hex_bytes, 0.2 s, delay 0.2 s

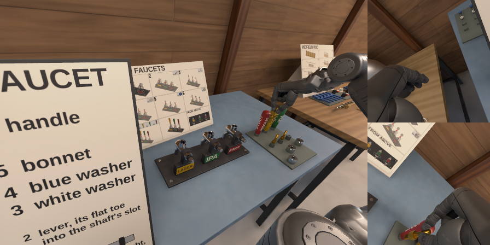R 367 255 505, 6 99 14, -48 -9 87, 0, tips 15 38 124, 17 55 126, 6 44 65, -10 42 57, -21 41 52. L -386 201 -81, 0 100 0, 70 0 -71, 96, tips 15 12 123, 21 -106 124, 4 -106 125, -13 -107 122, -28 -104 102. Base. Head -45 29. Camera 439, 6 57 82, 100 -10 0

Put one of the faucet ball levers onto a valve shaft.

A0C8B276C8177C87E7FFF800800800800800800800800800800800800800800800800800800800800800000800800800800800800800800800800800800800800800800800800800800
